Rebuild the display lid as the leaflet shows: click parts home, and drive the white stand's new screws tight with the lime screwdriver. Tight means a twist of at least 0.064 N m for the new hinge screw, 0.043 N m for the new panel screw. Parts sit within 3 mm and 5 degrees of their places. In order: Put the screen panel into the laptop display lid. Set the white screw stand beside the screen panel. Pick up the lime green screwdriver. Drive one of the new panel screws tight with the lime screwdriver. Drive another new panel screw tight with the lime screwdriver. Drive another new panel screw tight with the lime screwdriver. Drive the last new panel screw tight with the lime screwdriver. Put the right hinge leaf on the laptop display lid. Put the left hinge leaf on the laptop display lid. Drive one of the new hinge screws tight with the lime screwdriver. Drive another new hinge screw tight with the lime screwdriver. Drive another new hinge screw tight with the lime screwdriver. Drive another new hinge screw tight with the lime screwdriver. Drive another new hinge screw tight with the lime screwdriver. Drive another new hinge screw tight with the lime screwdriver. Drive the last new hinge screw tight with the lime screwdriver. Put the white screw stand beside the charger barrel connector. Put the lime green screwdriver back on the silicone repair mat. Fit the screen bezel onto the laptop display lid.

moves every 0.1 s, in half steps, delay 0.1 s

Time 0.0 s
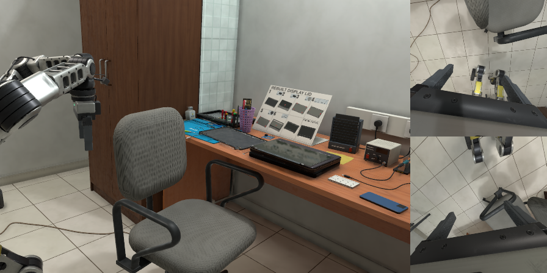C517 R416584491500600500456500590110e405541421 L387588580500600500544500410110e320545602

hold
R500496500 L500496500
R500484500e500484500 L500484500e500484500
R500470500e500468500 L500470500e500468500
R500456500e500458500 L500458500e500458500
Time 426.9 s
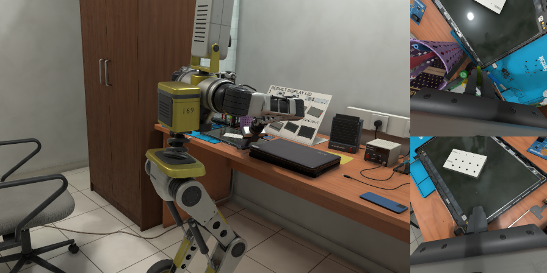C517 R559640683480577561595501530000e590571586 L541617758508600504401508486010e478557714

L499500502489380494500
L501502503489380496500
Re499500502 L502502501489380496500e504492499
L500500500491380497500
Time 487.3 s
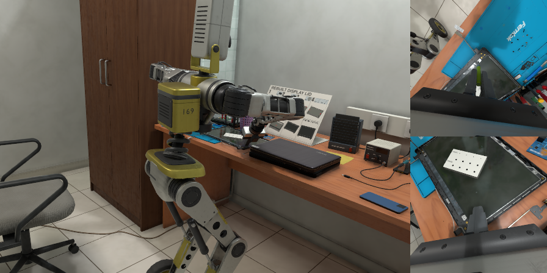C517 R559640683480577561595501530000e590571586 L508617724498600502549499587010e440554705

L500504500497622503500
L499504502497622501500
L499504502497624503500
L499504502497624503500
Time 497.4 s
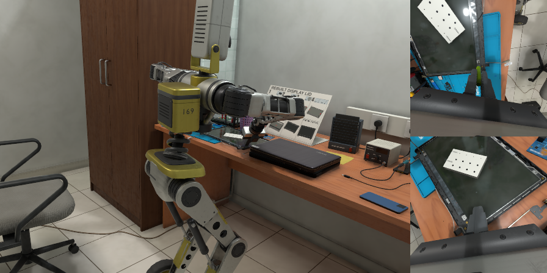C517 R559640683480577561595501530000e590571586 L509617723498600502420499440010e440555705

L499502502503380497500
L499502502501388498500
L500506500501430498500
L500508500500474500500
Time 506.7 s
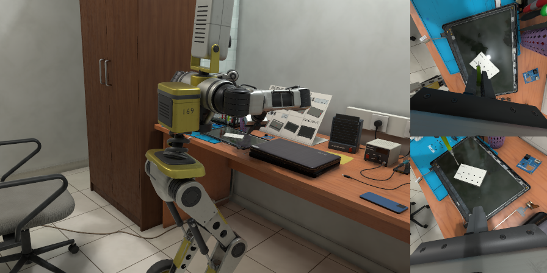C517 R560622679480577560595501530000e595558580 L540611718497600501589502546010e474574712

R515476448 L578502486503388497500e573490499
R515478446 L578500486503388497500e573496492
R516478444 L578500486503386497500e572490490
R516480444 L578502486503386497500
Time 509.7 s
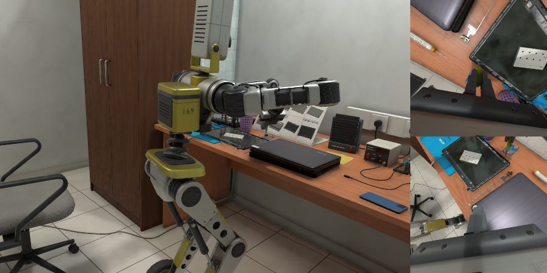C517 R571606640480577560595501530000e604547540 L589619709498600502417497555010e519573697

L497506501497612503500
L497506501497612503500
L497506501497612501500
L499506502497612501500
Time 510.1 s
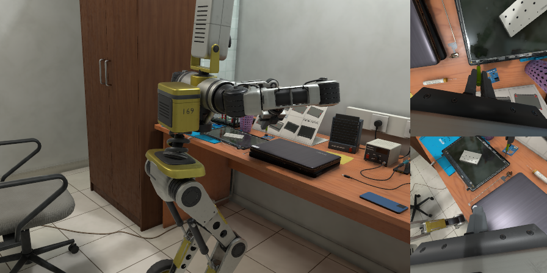C517 R571606640480577560595501530000e604547540 L589619709498600502484498599010e518571698

L500506500497612503500
L500506500499612504500
L500506500497612503500
L499506502497612503500
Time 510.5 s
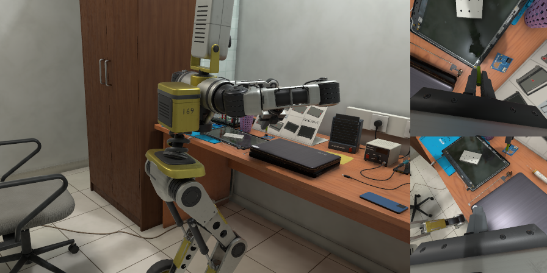C517 R571606640480577560595501530000e604547540 L589619709498600502562500578010e518569699

L499506502497612503500
L499506502497612501500
L499506502497612501500
L500506500499612504500
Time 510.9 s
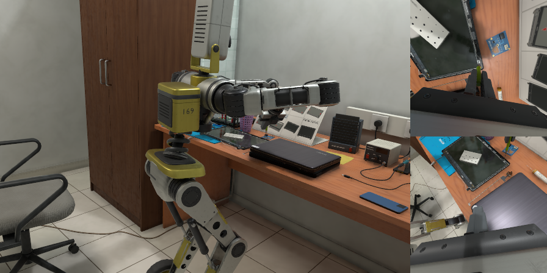C517 R571606640480577560595501530000e604547540 L589619709499600502600501507010e518568699

L500506500499612504500
L500506500497614503500
L499506502497614503500
L501506503497612503500
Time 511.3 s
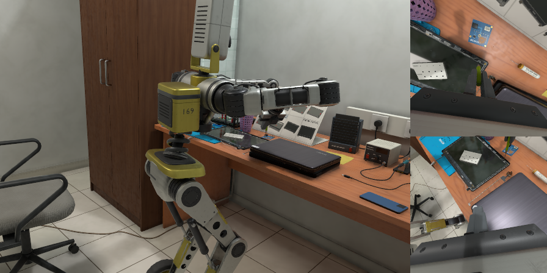C517 R571606640480577560595501530000e604547540 L589619709498600502572502431010e518567699

L502506501499604502500
L500506500499566502500
L500506500500526500500
hold
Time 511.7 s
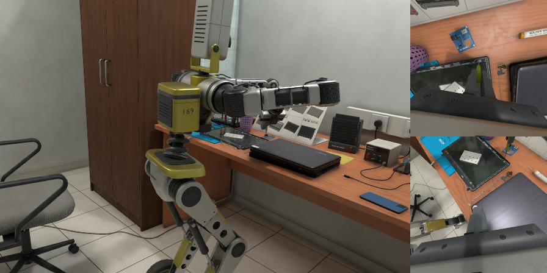C517 R571606640480577560595501530000e604547540 L589619709498600502531502405010e518566699

hold
L500498500500488500500
L500492500500480500500
L499492502500484500500
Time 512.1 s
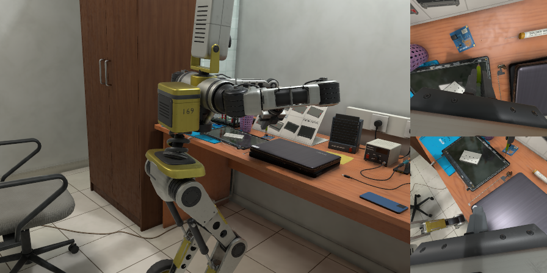C517 R571606640480577560595501530000e604547540 L589619709498600502537503407010e518566699

hold
hold
L502498501
hold
L501498498
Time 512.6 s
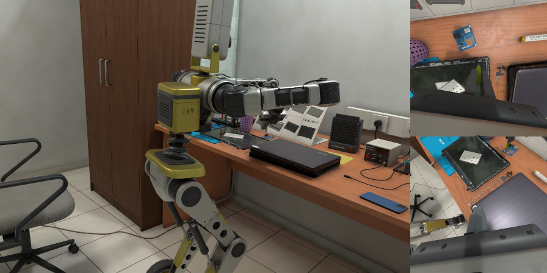C517 R571606640480577560595501530000e604547540 L589618710498600502540503408010e518566699

L501492498500496500500
L500480500500488500500e498500499
L500456500499466497500
L500436500499440497500
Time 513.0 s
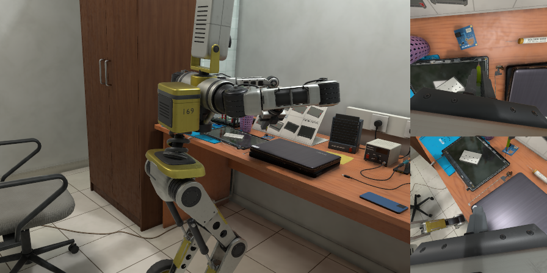C517 R571606640480577560595501530000e604547540 L589614709498600501551502414010e518565699

L500418500499420497500
L501416498499412497500
L502434501501428498500
L502460501500454500500
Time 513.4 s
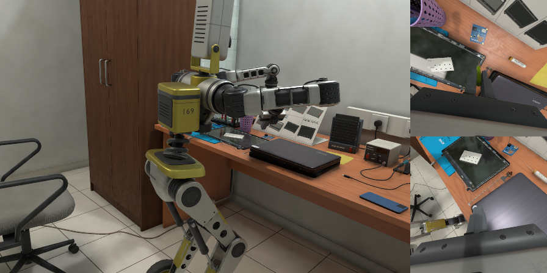C517 R571606640480577560595501530000e604547540 L589597709500600500590500456010e519558699

L501482498500478500500
L501494498500492500500
hold
hold
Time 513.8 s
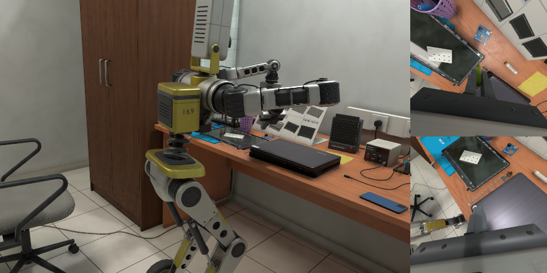C517 R571606640480577560595501530000e604547540 L589595709500600500594500465010e520556699

R510494495498502499540
R524484492498506499540
R548468485497512497540
R570454478496518494540
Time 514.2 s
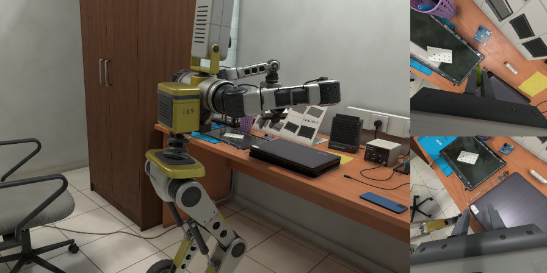C517 R577602638484578560597501526055e603545537 L589595709500600500594500465010e520556699

R589440473496522494535
R600432470496526494500
R605430468494528494500e486468463
R605430468494528494500e485468471
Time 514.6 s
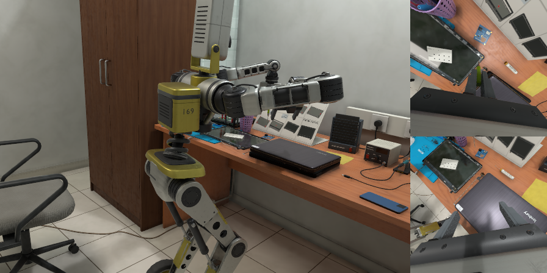C517 R597588632498581559600497507090e601539527 L589595709500600500594500465010e520556699

R605430468496528492500e487476476
R605430468498528493500e489478483
R606430466499528491500
R606430466499528491500
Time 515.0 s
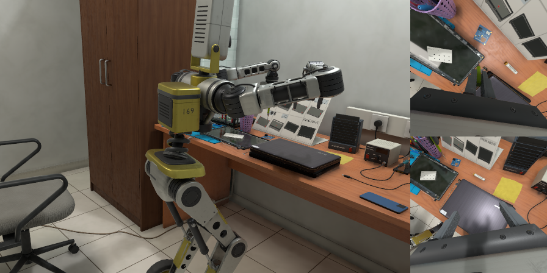C517 R620573625515582556599492487090e598534523 L589595709500600500594500465010e520556699

R605428468499528491500
R605428468499528491500
R605428468501526492500
R605428468502526490500
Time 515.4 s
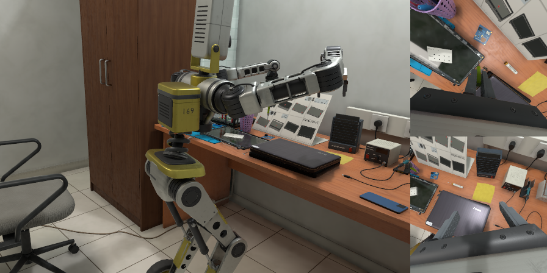C517 R643557617530580551593486467090e597530525 L589595709500600500594500465010e520556699

R603428467502528490500
R601428467503528491500
R594436470503524491500
R580446474503520491500
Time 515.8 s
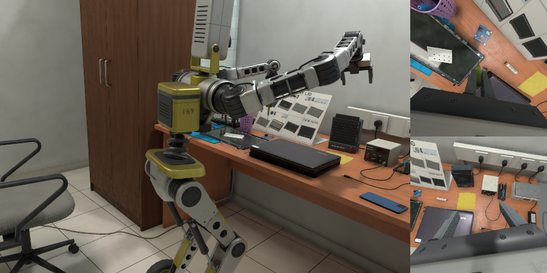C517 R665542610544577546584482450090e597526534 L589595709500600500594500465010e520556699

R557460483503516492500
R536476490502510494500
R517490495
hold
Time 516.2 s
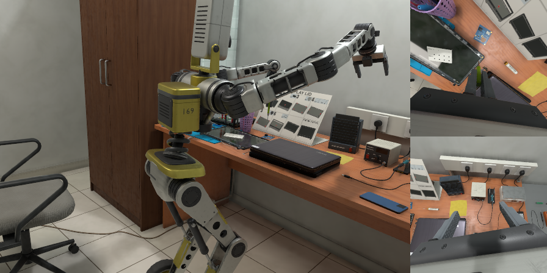C517 R673536607550575543580480443090e597525539 L589595709500600500594500465010e520556699

hold
R499500502
hold
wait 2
R489512507502508507460 L500484500
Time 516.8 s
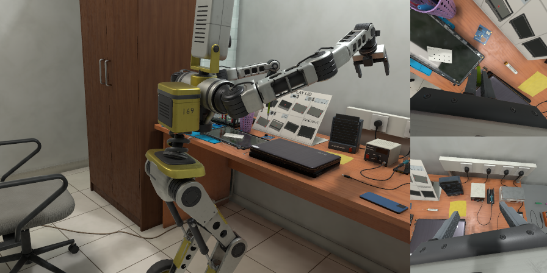C517 R673536607551575543579479443090e597524539 L589595709500600500594500465010e520556699

R475528516506518517460 L499468502500498500500
R454552528511534529460e497496497 L499448508499490496500
R437574539515548540476 L499440521502478490500
R423584547516556544500 L496452541502456482500
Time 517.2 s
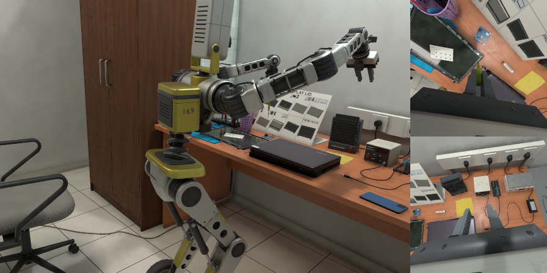C517 R664547613545581538566499425026e597524539 L589585711503600501596497473010e519552699

R420590550515560546500 L496472558501436473500
R418590551513564547500 L497484567498426465500
R418588551511566545500 L497490571495422462500
R418588551508568543500 L497490573491422461500
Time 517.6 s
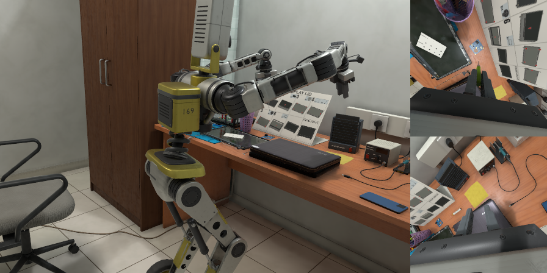C517 R647566624531590529521523405026e598526544 L588580725525597507593474524010e509553705

R418588549507568541500 L497490573485422460500
R418588549503570539500e498510557 L495490573479424458500
R420586550500572536500 L495488573476426455500
R418586551496572535500 L495486573470430453500
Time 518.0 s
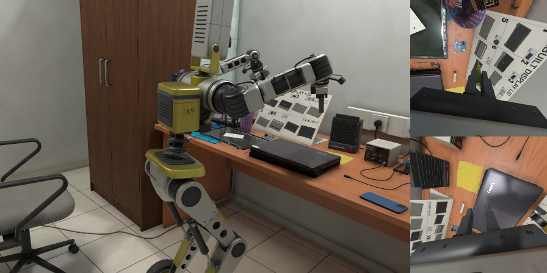C517 R629585635516597518464523410026e597528556 L587578741548587514554458573010e498558710

R418586549495572532500 L495488573466432454500
R423584547492570529500 L494488570463436455500
R429576544490566526500 L494488564464444457500
R445556533491550518500 L495490549472460466500
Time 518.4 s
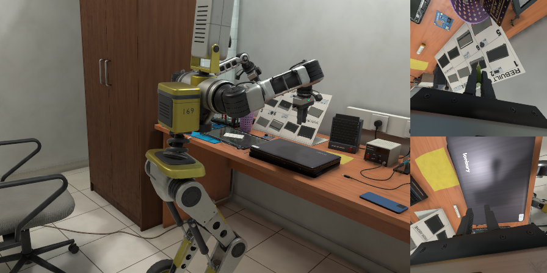C517 R612603645501600508420506440026e595535572 L586575756567572520500473596010e490562712

R465536519494532511500 L498494529482476479500
R484516509498516506500 L499496515491488490500
hold
hold
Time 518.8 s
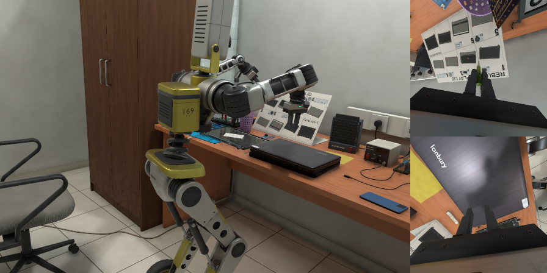C517 R607608648497600505412500453026e594538576 L586574760571567522486482597010e489563712

hold
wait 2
B502500505
B506500518
B512500535
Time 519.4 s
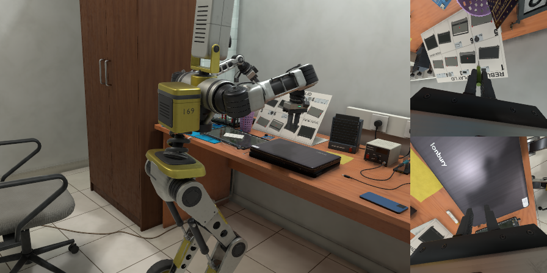C517 R607608651497600505413500450026e595538579 L583574762571567524484482597010e487563713

R499502504 L497502503 B518501551
L497502503 B522501561
L497502503 B522501563
B520501558
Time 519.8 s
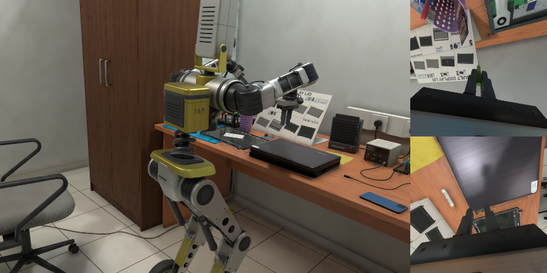C517 R601608675496600505423500436026e601538601 L558575781566567535468482593010e472563715

B517501547
L501500498 B511501532
L503500497 B505500514
R501498496 L505498498
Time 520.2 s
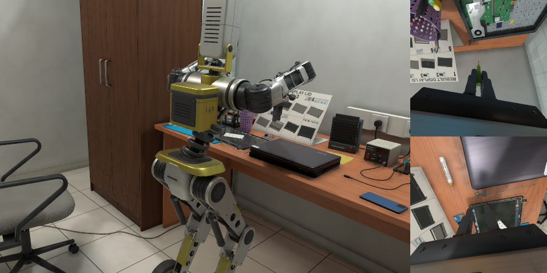C517 R595608689496600504430500429026e603538616 L542575789562567542459482589010e463563715

L505498498
hold
hold
R500490500 L500500500
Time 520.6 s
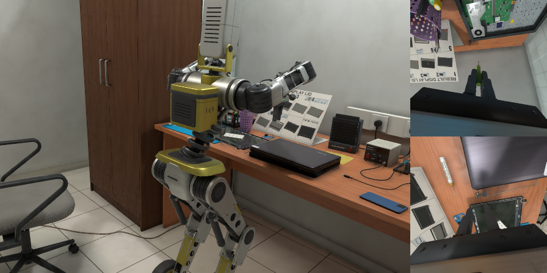C517 R596608688496600504430500429026e604538615 L543574789562567542459482589010e464563715

R500486500
R500502500
R499530502
R499566502
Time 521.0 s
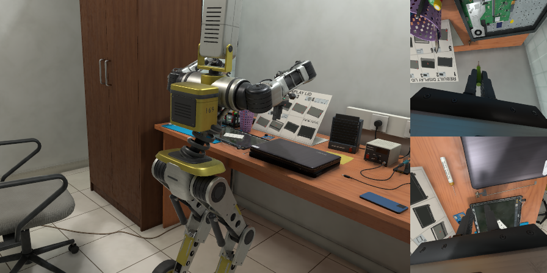C517 R596609688496600504430500429026e604539615 L543574789562567542459482589010e464563715

R499590502500498500500
R500580500
R500550500
R500522500
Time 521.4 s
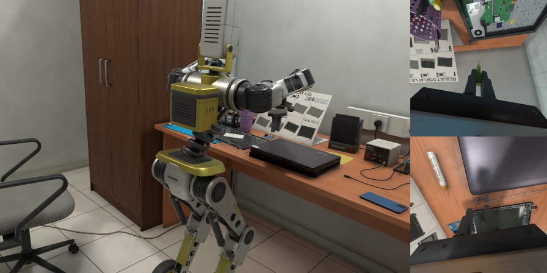C517 R596625688495600504430500428026e604547618 L543575789562567542459482589010e464563715

hold
hold
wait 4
R502506501
R504516501501500503500
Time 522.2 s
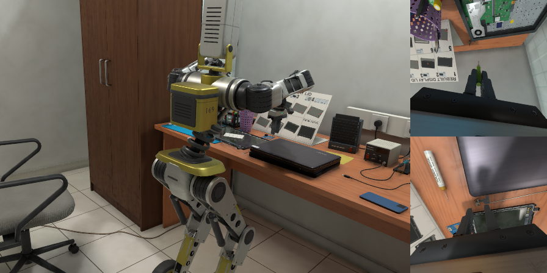C517 R596625688496600504430500428026e604548618 L543574789562567542459482589010e464563715

R503530503503500503500
R503540503503500503500
R501546503
R499546504502500501500
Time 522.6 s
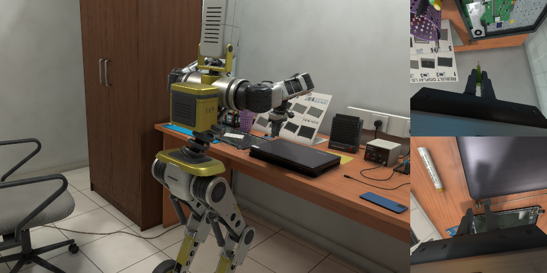C517 R597632689493600506430500428026e604553618 L543574789562567542459482589010e464563715

R499538504
R497526501
R497516501
R499508502
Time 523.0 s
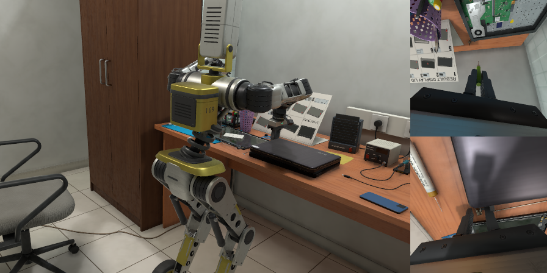C517 R596640689493600506430500428026e603557619 L543574789562567542459482589010e464563715

hold
hold
hold
R500500500500500500474
hold
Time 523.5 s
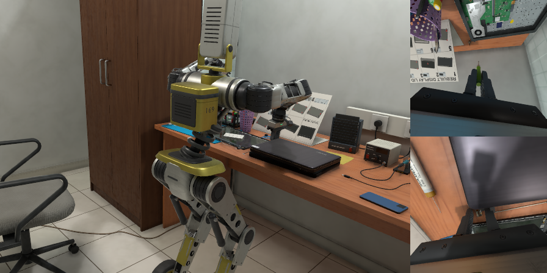C517 R596640689493600507430500428026e603557619 L543574789562567542459482589010e464563715

hold
hold
hold
hold
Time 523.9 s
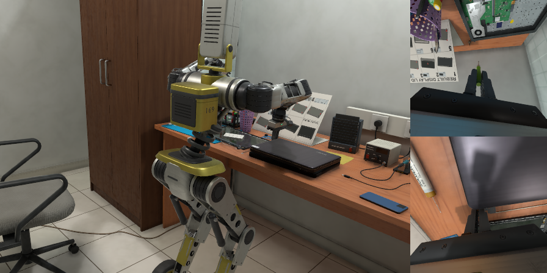C517 R596640689494600507430500428004e603557619 L543574789562567542459482589010e464563715

R500496500
R500490500
R500474500
R500458500
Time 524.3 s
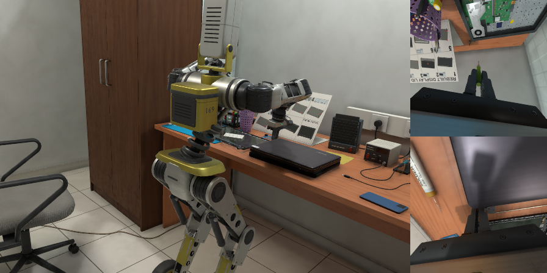C517 R596639689493600506430500428004e603556619 L543574789562567542459482589010e464563715

R500446500
R500446500
R500456500
R501472498499500502500
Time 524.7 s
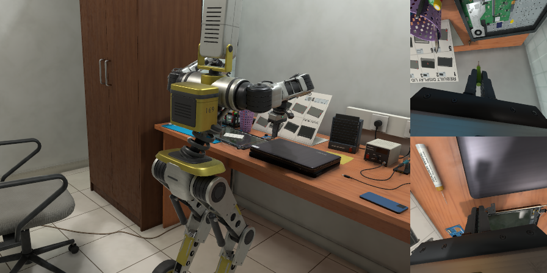C517 R596628689494600507430500428004e604549617 L543574789562567542459482589010e464563715

R500488500
hold
hold
R500500500
